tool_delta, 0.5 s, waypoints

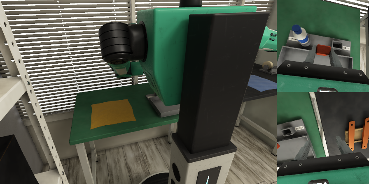R 477 388 1131, 0 100 -1, 97 0 24, 77. L 232 433 1027, -18 79 59, 96 0 29, 38. Base. Camera 580, -1 45 89, 100 3 0

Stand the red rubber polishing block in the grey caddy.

R501518500500500500500 L534571541499500500462 B500500500
